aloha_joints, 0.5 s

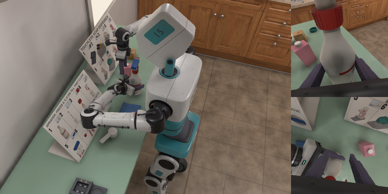R joints 99 45 -85 115 -79 97 60, 398 -170 190, 0 0 -100, 18 -98 0, 61. L joints 81 16 -110 103 -62 16 -47, 314 -187 79, -20 -84 -51, -97 23 0, 73. Torso joints 402. Base. Camera -166 994 1457, 22 -61 -76, -93 -37 3
[1.422, 0.287, -1.913, 1.804, -1.080, 0.285, -0.822, 0.57, 1.736, 0.780, -1.488, 2.001, -1.383, 1.696, 1.056, 0.47, 0.402, 0.000, 0.000, 0.000]

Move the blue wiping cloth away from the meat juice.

[1.366, 0.270, -1.918, 1.758, -1.095, 0.276, -0.854, 0.49, 1.735, 0.781, -1.488, 2.001, -1.383, 1.695, 1.055, 0.47, 0.402, 0.000, 0.000, 0.000]
